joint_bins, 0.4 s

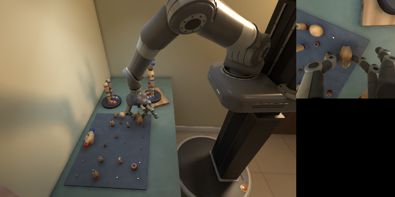R joints -38 58 -46 116 59 47 95, 525 -12 67, 0 0 -100, -96 -28 0, 31, tips 0 -28 175, 30 96 175, 0 27 177, -30 98 175. Torso joints 821. Base. Camera 432 596 692, 4 -77 -63, -100 -2 -4

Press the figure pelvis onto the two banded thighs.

145 126 107 98 88 164 150 28 128 128 128 128 128 128 128 128 128 128 126 129 128 128 128 128
